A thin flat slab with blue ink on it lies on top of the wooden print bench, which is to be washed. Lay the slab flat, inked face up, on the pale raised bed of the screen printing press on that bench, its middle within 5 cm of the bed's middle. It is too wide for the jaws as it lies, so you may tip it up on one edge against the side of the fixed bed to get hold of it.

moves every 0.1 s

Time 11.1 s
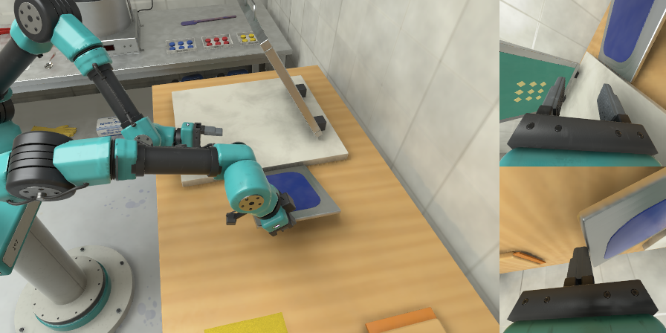C547 R522670364550586513479497598000 L479665425599511505491594466055

R497477519 L509512450491493494500
R497478520 L509512451490493494500
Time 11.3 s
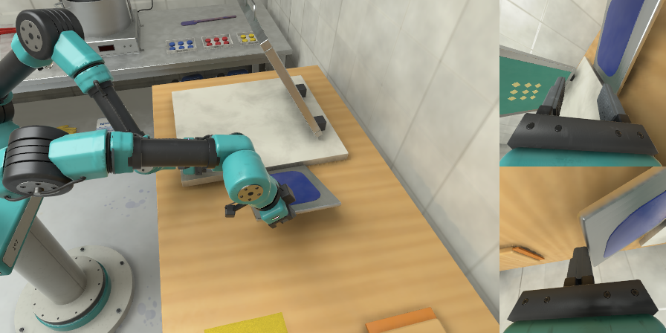C547 R522664366550586513479497598000 L481667413599507510497591459055

R498482519 L508510459491493494500
R498486517 L507509466491493495500
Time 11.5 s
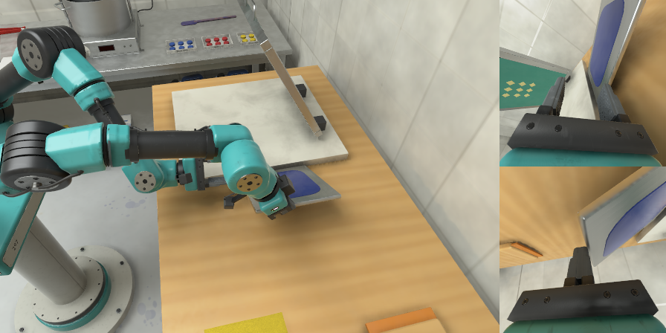C547 R522660368550586513479497598000 L483670404599504515504588453055

R498492515 L510511469493494496500
R499496513 L513512470496497497500
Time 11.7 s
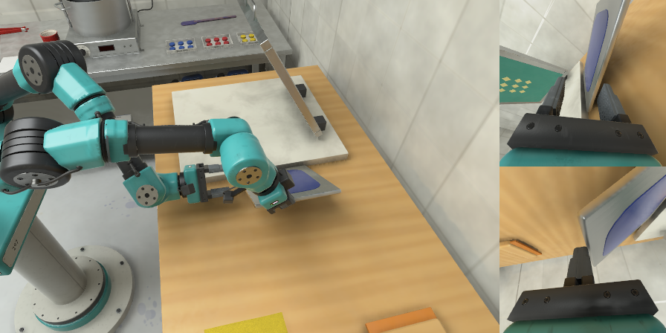C547 R521657369550586514479497598000 L485672397598501520509585448055

L513511478498498498500
L510507486498499499500
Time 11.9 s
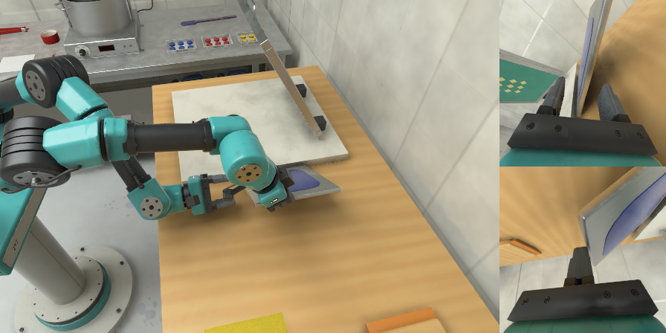C547 R521657370550586514479497598000 L488675392598500521511584447055

R500502509 L505503494
L501501498500500500500
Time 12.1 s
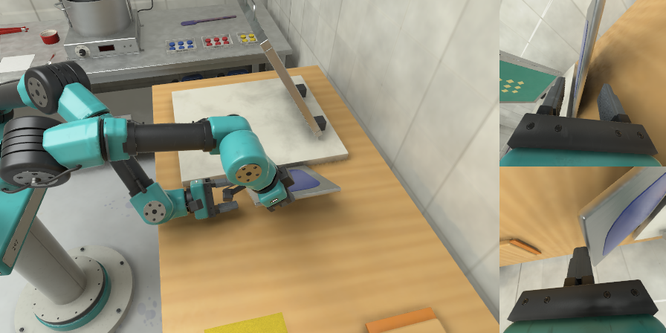C547 R521657370550586514479497598000 L490675390598500522512583446055

hold
hold
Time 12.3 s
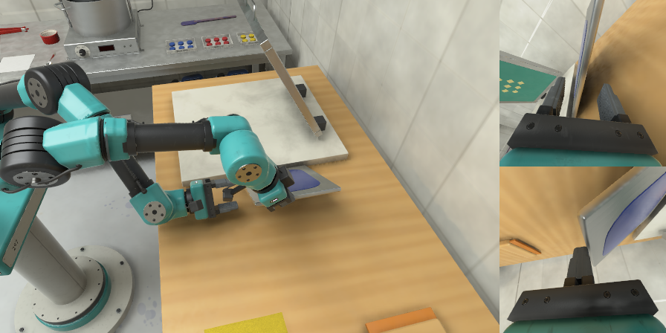C547 R521657370550586514479497598000 L490675390598500522512583446055

hold
hold
L507500502
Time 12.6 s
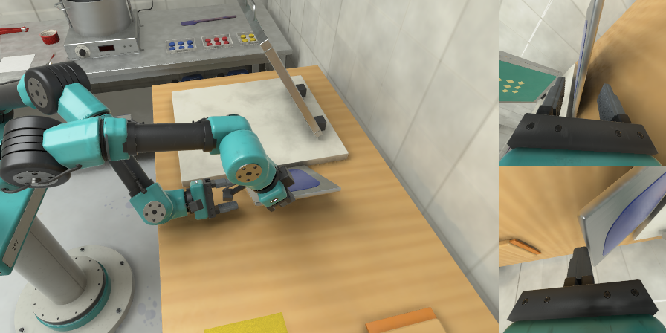C547 R521657370550586514479497598000 L490675390598500522512583446055

L515500504
L522500506
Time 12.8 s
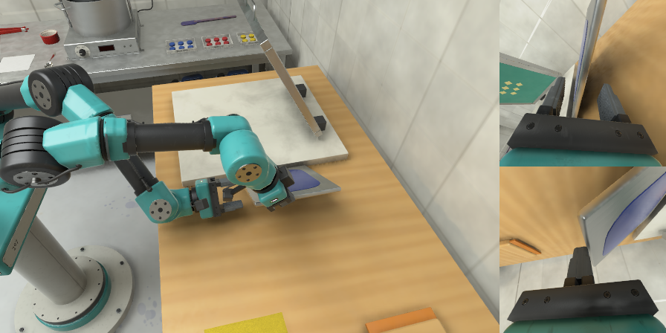C547 R521657370550586514479497598000 L494675391598500522512583446055

L527500506500500500480
L531501507
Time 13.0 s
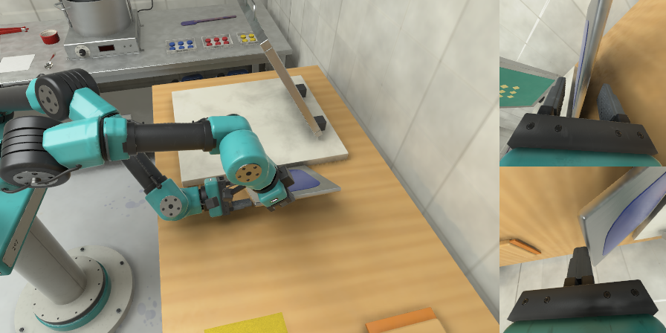C547 R521657370550586514479497598000 L499675392598500522512583446054

L530500507
L524500505
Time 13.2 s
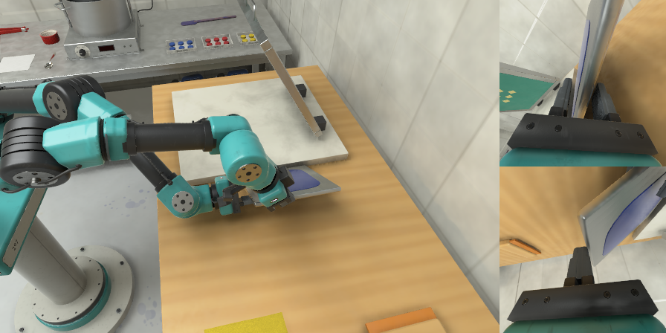C547 R521657370550586514479497598000 L506675393598500522512583446036

L516500504
L509500502
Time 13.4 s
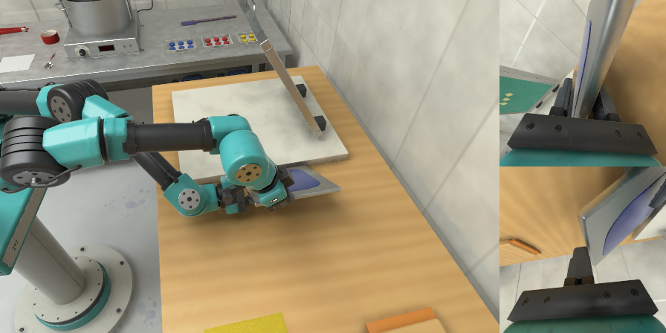C547 R521657370550586514479497598000 L510676394598500522512583446035

hold
hold
